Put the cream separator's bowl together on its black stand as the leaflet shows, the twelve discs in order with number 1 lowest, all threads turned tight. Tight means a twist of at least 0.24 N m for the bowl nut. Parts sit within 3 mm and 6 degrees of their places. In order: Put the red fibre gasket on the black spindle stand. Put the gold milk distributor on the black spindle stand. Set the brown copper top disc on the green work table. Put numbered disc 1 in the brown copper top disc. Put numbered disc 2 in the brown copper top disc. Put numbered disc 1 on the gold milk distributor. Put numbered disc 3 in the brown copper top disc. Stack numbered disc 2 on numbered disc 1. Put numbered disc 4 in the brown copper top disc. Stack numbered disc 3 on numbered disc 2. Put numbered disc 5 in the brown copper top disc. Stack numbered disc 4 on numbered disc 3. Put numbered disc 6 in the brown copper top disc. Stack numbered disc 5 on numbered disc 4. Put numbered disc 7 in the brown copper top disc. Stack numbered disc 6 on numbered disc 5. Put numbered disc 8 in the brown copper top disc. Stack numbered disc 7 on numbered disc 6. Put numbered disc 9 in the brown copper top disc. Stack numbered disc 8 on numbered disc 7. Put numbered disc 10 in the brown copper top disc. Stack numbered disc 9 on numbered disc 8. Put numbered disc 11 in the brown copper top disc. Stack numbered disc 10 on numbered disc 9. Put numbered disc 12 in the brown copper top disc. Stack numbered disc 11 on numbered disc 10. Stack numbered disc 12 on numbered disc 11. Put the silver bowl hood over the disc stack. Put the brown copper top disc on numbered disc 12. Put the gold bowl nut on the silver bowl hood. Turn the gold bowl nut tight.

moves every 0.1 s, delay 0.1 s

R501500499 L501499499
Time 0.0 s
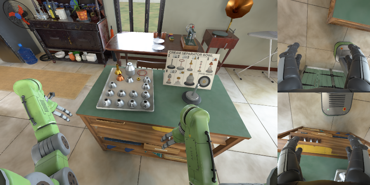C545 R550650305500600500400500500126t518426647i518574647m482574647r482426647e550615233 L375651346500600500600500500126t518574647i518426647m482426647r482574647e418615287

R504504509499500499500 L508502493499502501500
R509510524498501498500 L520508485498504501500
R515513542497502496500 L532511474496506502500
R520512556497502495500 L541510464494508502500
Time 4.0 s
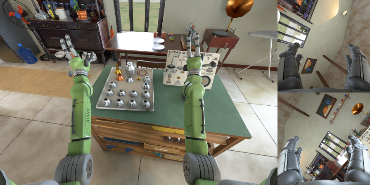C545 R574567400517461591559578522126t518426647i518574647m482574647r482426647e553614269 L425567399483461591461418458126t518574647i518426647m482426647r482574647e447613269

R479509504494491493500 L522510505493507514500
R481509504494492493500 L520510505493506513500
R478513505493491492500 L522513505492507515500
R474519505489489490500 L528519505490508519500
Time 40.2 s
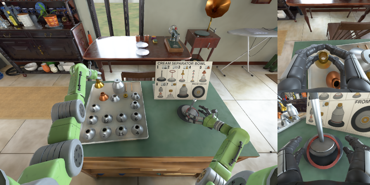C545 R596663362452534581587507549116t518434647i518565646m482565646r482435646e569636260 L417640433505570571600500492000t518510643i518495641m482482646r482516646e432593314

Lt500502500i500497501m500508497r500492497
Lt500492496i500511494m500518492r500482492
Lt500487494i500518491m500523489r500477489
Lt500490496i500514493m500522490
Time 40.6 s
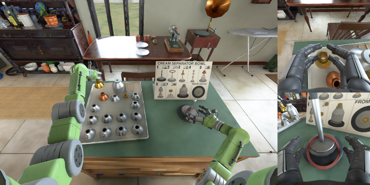C545 R596663362452534581587507549116t518434647i518565646m482565646r482435646e569636260 L417641433505570571600500492000t518509642i518496640m482483645r482516645e432593314

Lt500496499i500506498m500520492r500480491
Lt500503502i500495503m500510497r500490497
Lt500509504i500488505m500502500r500498500
Lt500508503
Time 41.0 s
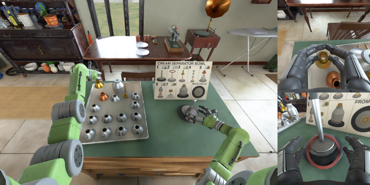C545 R596663362452534581587507549116t518434647i518565646m482565646r482435646e569636260 L417641433505570571600500492000t518510643i518495642m482482646r482517646e432593314

Lt500501500i500499501m500509497r500490497
Lt500491496i500512494m500519492r500481492
Lt500487494i500518491m500523489r500477489
Li500513493m500523490
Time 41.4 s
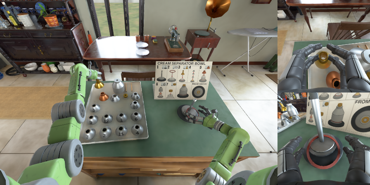C545 R596663362452534581587507549116t518434647i518565646m482565646r482435646e569636260 L417641433505570571600500492000t518510643i518495641m482483646r482516646e432593314

Lt500496499i500506498m500520492r500480491
Lt500503502i500496503m500510497r500490497
Lt500509503i500488505m500502500r500498499
Rt500505500i500496500m500496500r500504500
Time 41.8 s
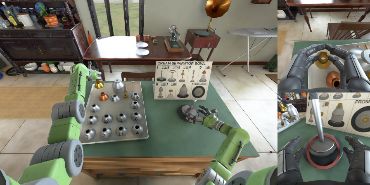C545 R596663362452534581587507549116t518434647i518565646m482565646r482435646e569636260 L417641433505570571600500492000t518510643i518495642m482482646r482517646e432593314

Rt500511500i500490500m500490500r500510500 Lt500502500i500497500m500508497r500492497
Rt500507501i500497501m500497501r500503501 Lt500491497i500511495m500518493r500482493
Rt500506501i500491502m500491502r500509502 Lt500486495i500518492m500523490r500477490
Rt500497500i500497500m500497500r500503500 Lt500490496
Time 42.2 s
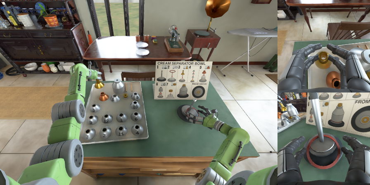C545 R596663362452534581587507549101t518442647i518560647m482560647r482440647e569636260 L417641433505570571600500492001t518510643i518494642m482483646r482517646e432593314

Rt500502499 Lt500495498i500507497m500521491r500479491
Rt500501499i500499499m500504499r500496499 Lt500503501i500497502m500511496r500489496
Rt500504500i500498500 Lt500509503i500488504m500502499r500498499
Rt500502500i500500499m500499500r500501500
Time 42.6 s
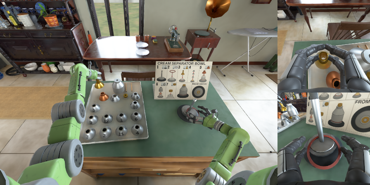C545 R596663362452534581587507549095t518444647i518555647m482558647r482442647e569636260 L417641433505570571600500492000t518510643i518495642m482482646r482517646e432593314

Rt500506501i500489501m500487501r500514501 Lt500502500i500497501m500508497r500492497
Rt500501500i500499500m500497500r500503500 Lt500492497i500511496m500517493r500482493
Rt500499500i500499500m500499500r500501500 Lt500487495i500518492m500523490r500477490
Rt500505500i500491500m500488501r500512501
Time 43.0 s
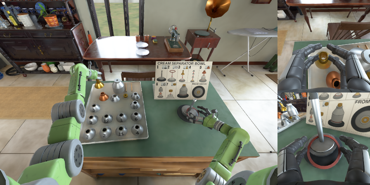C545 R596663362452534581587507549087t518448647i518550647m482556647r482444647e569636260 L417641433505570571600500492001t518511643i518494642m482482645r482516646e432593314

Rt500513500i500479499m500477500r500523500 Lt500495498i500507497m500521491r500479491
Rt500516499i500477498m500473499r500526499 Lt500503501i500497501m500511496r500489496
Rt500494499i500511499m500498499r500502499 Lt500509503i500488504m500502499r500498499
R499498500499500499500r500502499 Lm500502500
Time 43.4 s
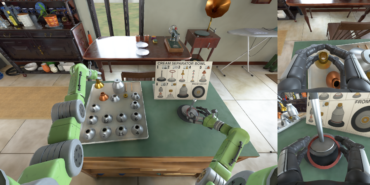C545 R596663362452534581587507549055t518460647i518531646m482555647r482445647e569636260 L417641433505570571600500492000t518510643i518495641m482482646r482517646e432593314

R497494502495500496500m500497500r500503500 Lt500502500i500497501m500508497r500492497
R495491504491500492500i500508500r500505500 Lt500492497i500511496m500518493r500482493
R493490506489500491500m500495501r500505501 Lt500487495i500518492m500523490r500477490
R492490508489500491500m500494501r500506501
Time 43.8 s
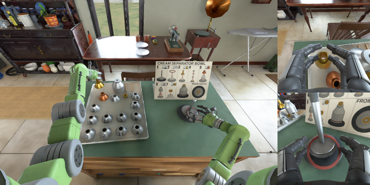C545 R595661364454544577587504549089t518447646i518552647m482556646r482444646e568634261 L417641433505570571600500492001t518511643i518494642m482482645r482516646e432593314

R491491509490500491500r500506501 Lt500495498i500507497m500521491r500479491
R491492510491500491500m500493500r500507501 Lt500503501i500497502m500511496r500489496
R491494510491500492500 Lt500509504i500488505m500502500r500498500
R493494509492500494500m500492500r500508501 Lt500509503
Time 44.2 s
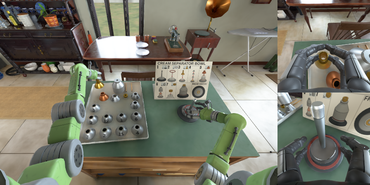C545 R591659368461560570588501548090t518447646i518553647m482556646r482444646e568631265 L417641433505570571600500492000t518510643i518495642m482482646r482517646e432593314

R496496504m500492501 Lt500502500i500497501m500509497r500492497
Rr500509501 Lt500491496i500511494m500518492r500482492
Rm500491501 Lt500486494i500518491m500523489r500477489
Rr500510501e500505501 Lt500490496i500514493m500522490
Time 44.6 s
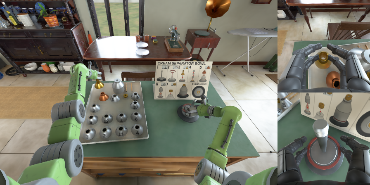C545 R590658369463565566588500548090t518447646i518553647m482556646r482444646e568630266 L417641433505571571600500492000t518510643i518494641m482483645r482517646e432593313

Rm500490501 Lt500495498i500507497m500521491r500479490
Rr500511501 Lt500503501i500497502m500511496r500489496
Rm500489501 Lt500509504i500488505m500502500r500498500
Rr500511501 Lt500509503
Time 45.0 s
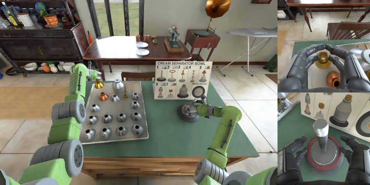C545 R590658369463565566588500548090t518447646i518553647m482556646r482445646e568631266 L417641433505570571600500492000t518510643i518495641m482482645r482517646e432593314

Rm500488501r500512501 Lt500501500i500498501m500509497r500491497
Lt500491496i500512495m500519493r500481492
Rm500487501 Lt500486495i500518492m500523490r500477490
Rr500513500 Lt500490496
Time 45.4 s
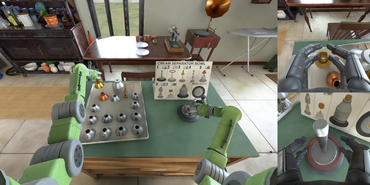C545 R590658369463565566588500548090t518447646i518553647m482555646r482445646e568631266 L417641433505570571600500492000t518509642i518496641m482483646r482517646e432593314

Rm500486501 Lt500495498i500507496r500478490
R500500499r500514500 Lt500503501i500498501m500512496r500487495
R499504499m500485501 Lt500510503i500488504m500502499r500498499
R499509500r500514501 Lt500509503
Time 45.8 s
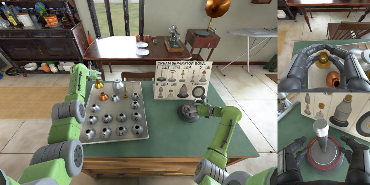C545 R590658369463565566588500548090t518447646i518553647m482555646r482445646e568631266 L417641433505570571600500492000t518510643i518495642m482482646r482517646e432593314

R499513499m500484501 Lt500503501i500495502m500506498r500494498
R500514499r500515501 Lt500493497i500509496m500516494r500484494
R500509499m500484501 Lt500486495i500518492m500523490r500477490
Rm500484501r500516501
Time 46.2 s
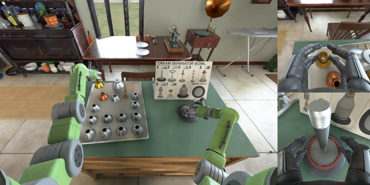C545 R590663370463565567588500548090t518447646i518553647m482554646r482444646e568632266 L417641433505570571600500492003t518512643i518492642m482483646r482517646e432593314

Rm500484501r500517501 Lt500494498i500509496
Rr500518501 Lt500501501i500499501m500513495r500486495
Rm500483501 Lt500509503i500489504m500503499r500497499
Rr500519501 Li500488504m500502499r500498499
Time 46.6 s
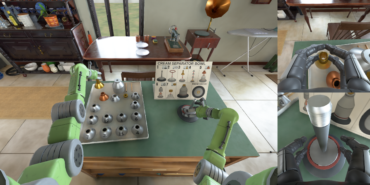C545 R590663370463565567588500548090t518447646i518553647m482554647r482444646e568632267 L417641434506570571600500492000t518509643i518496641m482483646r482517646e433593314

Lt500504501i500495502m500507498r500493498
Rm500483500r500520500 Lt500493497i500509496m500516494r500484493
Rm500482500 Lt500487494i500518492m500523490r500477489
Rr500521500 Lt500489495
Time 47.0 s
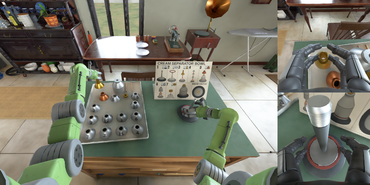C545 R590663370463565567588500548090t518447646i518553647m482554647r482444646e568632267 L417641434506570571600500492002t518511643i518493642m482483646r482517646e433593314

Li500508496r500478490
Lt500500501i500501500m500515494r500485494
Rm500481500r500522500 Lt500507503i500491504m500505499r500495499
Lt500509503i500488505m500502499r500498500
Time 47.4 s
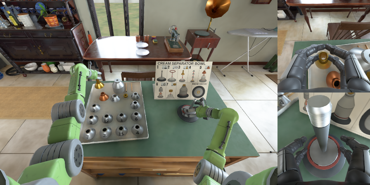C545 R590663370463565567588500548090t518447646i518553647m482554646r482445646e568632267 L417641434506570571600500492000t518511643i518495642m482482646r482517646e433593314

Rr500523500 Lt500506502i500491503m500504499r500497499
Lt500496498i500505498m500513495r500487495
Rm500480500r500524500 Lt500487495i500517492m500522490r500478490
Lt500487495i500517492m500523490r500477490
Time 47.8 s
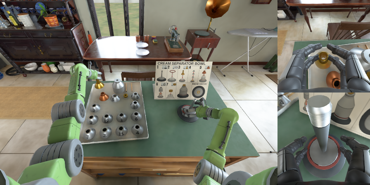C545 R590663370463565567588500548090t518447646i518553647m482554646r482445646e568632267 L417641434506570571600500492000t518510643i518494642m482483646r482517646e433593314

Rr500525500 Lt500493497i500510495
Rt500497500i500503500m500483501r500522501 L501497499t500501501i500499501m500513496r500487495
R500502499t500491500i500509500m500489502r500516503 L501489499t500509503i500489504m500503499r500497499
R500500499t500488501i500512500m500495504r500510505 L503478498t500509503i500488504m500502499r500498499e501496500
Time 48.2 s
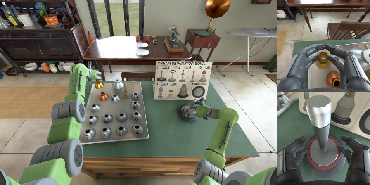C545 R590663370463565567588500548097t518443646i518556647m482555647r482445646e568632267 L417639434506570571600500492001t518511644i518494642m482482646r482517646e433593314

Rt500491500m500497503r500508504 L510465495t500505501i500493502m500506498r500495498e504495498
R500501499m500498503r500506504e499501500 L518457492500501500500t500494498i500508497m500515495r500485495e508493496
Rm500500501r500504502e499502500 L527460489500504500500t500486495i500519492m500523490r500477490e510494494
R500500499t500499500m500502501r500502501 L535472486500508500500t500488495e512501493
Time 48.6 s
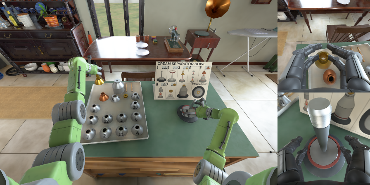C545 R590663370463565566588500548115t518435647i518565647m482557650r482443650e568633266 L423625431507570571600500490000t518509643i518495641m482482646r482516646e435592312

R500491499500500499500m500502500r500501500 L543482484500511500500t500494497i500509495
R500479499m500504499r500499499 L547489481499513500500t500500499i500500501m500515494r500486494
R500463499m500506498r500497499 L552493479499513500500t500508503i500490504m500504499r500496499
R500451499m500506497r500492497 L554493478500513500500t500509503i500488504m500502499r500498499
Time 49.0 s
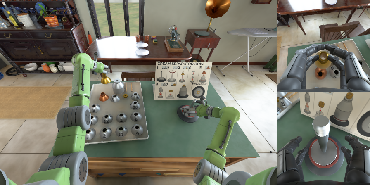C545 R590656370464566566588500548116t518434647i518565647m482561649r482443650e568631267 L442620424518570569597501475000t518511643i518495642m482482646r482517646e441596306

R503444498r500492497 L555494478500512499500t500505501i500493502m500505498r500495498
R508444497m500503499r500494498 L554493479499512499500t500494498i500507497m500515494r500485494
R522454496500504500500r500496499e516483511 L554494479499512500500t500486495i500518492m500523490r500477490
R537468494500508501500e518488509 L555494479499512500500
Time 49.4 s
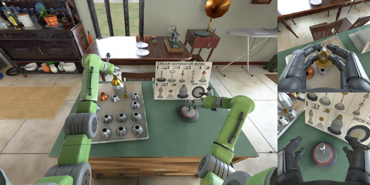C545 R594635369466566567589499546116t518434647i518565647m482566647r482435647e572624271 L464617416529570565591501459000t518509643i518495641m482482645r482516645e449599302

R548486493500510501500 L555495479499513499500t500494497i500509495
R553501491500511500500 L555494479500513499500t500501500i500500501m500515495r500486495
R553512491500512500500 L554495479500512500500t500508503i500490504m500504499r500496499
R550514491500511499500 L554494479500512500500t500509503i500488505m500502500r500498500
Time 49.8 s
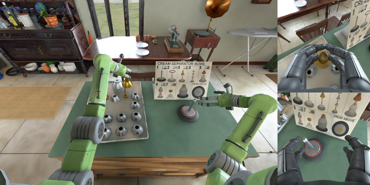C545 R615633366475565571595501532116t518434647i518565647m482566647r482434647e579621271 L487615407539570559583501445000t518511643i518495642m482482646r482517646e455599298

R536515494501508499500 L553493479500512500500t500504501i500493502m500506498r500495498
R520516496501505499500 L552493479500512499500t500494497i500507496m500515494r500485494
R507511498 L552493479499512499500t500486494i500518491m500524489r500477489
L552494479499512500500m500523490
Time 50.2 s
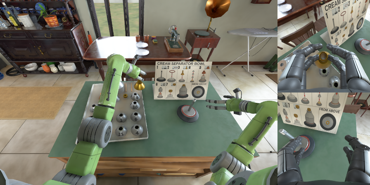C545 R625639365481565574597500525116t518434647i518565647m482566647r482434647e582622270 L509613399548570552573500432000t518509642i518495641m482482645r482516646e462598296

R498500499 L553493479500512500500t500494498i500509496r500478490
L553494479500512500500t500500501i500500501m500514495r500486495
Re500499501 L552493479500511499500t500508503i500490504m500504499r500496499e521496504
L552493479500511499500t500509503i500488505m500502500r500498500
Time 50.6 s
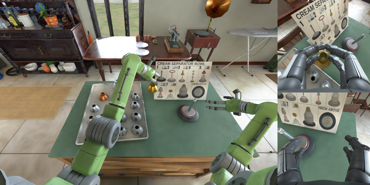C545 R625639365481565574597500525116t518434647i518565647m482566647r482434647e582622270 L534610390557571542559500420004t518513644i518492643m482482646r482517646e471596297

L552493479500512499500t500505501i500493502m500505498r500495498
R499498499 L552493480500512500500t500494498i500508497m500515494r500485494
L552493480500512500500t500486494i500519491m500523489r500477489
L552493479500511500500t500489495i500516492m500523490
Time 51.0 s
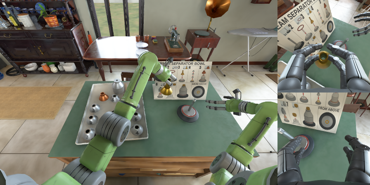C545 R625639365481565574597500525116t518434647i518565647m482566647r482434647e581622270 L554608382562571533547500412000t518509643i518495641m482483645r482516646e480592298

L552493479500511499500i500509496r500478490
L552493479500511499500t500500501i500500501m500514495r500486494
L551492480501511499500t500508503i500490504m500504499r500496499
L550493480501511500500t500509503i500488504m500502500r500498500
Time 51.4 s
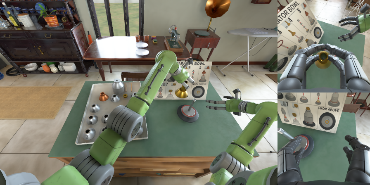C545 R625639365481565574597500525116t518434647i518565647m482566647r482434647e581622270 L576606374567571523532500405000t518511644i518495642m482482646r482517646e491584299

L544497482500510500500t500505501i500493502m500505498r500495498
L535502485500509499500t500494498i500507497m500515494r500485494
L521511491t500486495i500518492m500523490r500477490
L509517495
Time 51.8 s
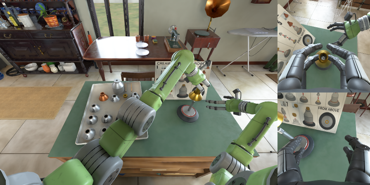C545 R625639365481565574597500525116t518434647i518565647m482566647r482434647e581622270 L592607368569571515521500402000t518509643i518495641m482483645r482517646e499578300

L501513497t500494497i500509495r500478490
L498504498t500501500i500501500m500514495r500486495
Lt500508503i500490504m500504499r500496499
Lt500509503i500488505m500502500r500498500
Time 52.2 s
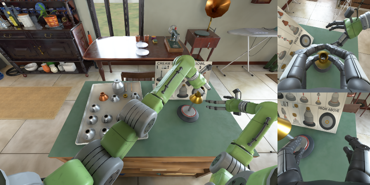C545 R625639365481565574597500525116t518434647i518565647m482566647r482434647e581622270 L593611368569570515521500402000t518511643i518495642m482482646r482517646e499580300

Lt500505501i500493502m500505498r500495498
Lt500494498i500507497m500515495r500485494
Lt500486494i500518491m500523489r500477489
Lt500488495m500523490
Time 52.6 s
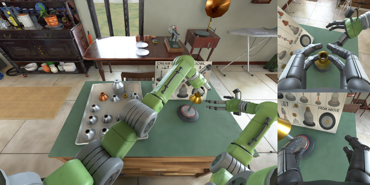C545 R625639365481565574597500525116t518434647i518565647m482566647r482434647e581622270 L592611368569570515521500402000t518509643i518495641m482483646r482517646e499580300

Lt500494497i500509496m500522490r500478490
Lt500500501i500500501m500514495r500486495
Lt500508503i500490504m500504499r500496499
R498498498 Lt500509503i500488504m500502499r500498499
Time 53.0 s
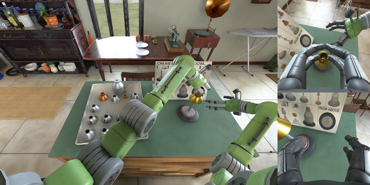C545 R625639365481565574597500525116t518434647i518565647m482566647r482434647e581622270 L592611368569570515521500402000t518510644i518494642m482482646r482517646e499580300

Lt500505501i500493502m500505498r500494498
Lt500494498i500507497m500515494r500485494
Lt500486495i500518492m500523490r500477490
hold
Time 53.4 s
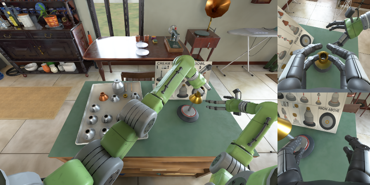C545 R625639365481565574597500525116t518434647i518565647m482566647r482434647e581622270 L592611368569570515521500402000t518509643i518495641m482483645r482517646e499580300

Lt500494497i500509496
L498499499t500501500i500499501m500513495r500486495
L497501500t500509502i500489504m500503499r500497499
L497503500t500509503i500489505m500502500r500498500
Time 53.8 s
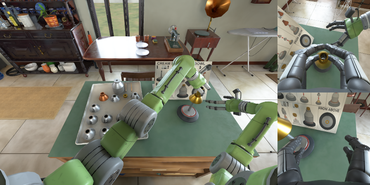C545 R625639365481565574597500525116t518434647i518565647m482566647r482434647e581622270 L592611368569570515521500402001t518511643i518494642m482482646r482517646e499580300

L497505500t500505501i500494502m500505498r500495498
L498504499t500494498i500508497m500515495r500485494
Lt500486495i500518491m500523490r500477489
hold
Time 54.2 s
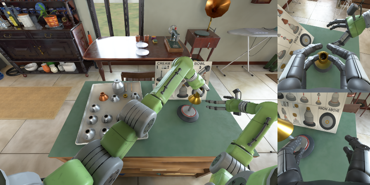C545 R625639365481565574597500525116t518434647i518565647m482566647r482434647e581622270 L592613368569570515521500402000t518509643i518495641m482483646r482517646e499581300

Lt500494497i500509495r500478490
Lt500501500i500500501m500514495r500486495
L498502498t500508503i500490504m500504499r500496499
L498510498t500509503i500488505m500502500r500498500
L498519498t500505501i500493502m500505498r500494498
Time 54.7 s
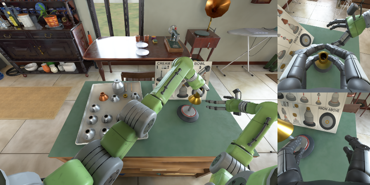C545 R625639365481565574597500525116t518434647i518565647m482566647r482434647e581622270 L592614368569570515521500402005t518513644i518492643m482482646r482517646e499582300

L498526498t500494498i500508497m500515494r500485494
L498532498t500486494i500518491m500523489r500477489
L498535499t500488495m500522490r500477490
L499531499t500494498i500509496m500522491
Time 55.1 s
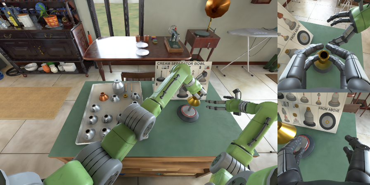C545 R625639365481565574597500525116t518434647i518565647m482566647r482434647e581622270 L592626368569571515521500402000t518508642i518497641m482483645r482517645e498588300

L498530498t500500501i500500501m500514495r500485495
L498527497t500508503i500490504m500504499r500496499
L498521497t500509503i500488504m500502500r500498500
L498514498t500505501i500493502m500505498r500495498
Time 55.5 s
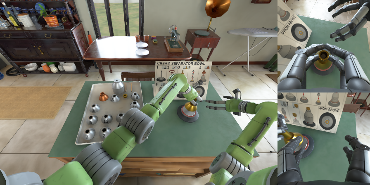C545 R625639365481565574597500525116t518434647i518565647m482566647r482434647e581622270 L592638368569570515521500402004t518513644i518492643m482482646r482517646e498593299

L498511498t500494498i500507497m500515494r500486494
L499508498t500486495i500518492m500524490r500477490
L499504498m500523490
Lt500494497i500509495
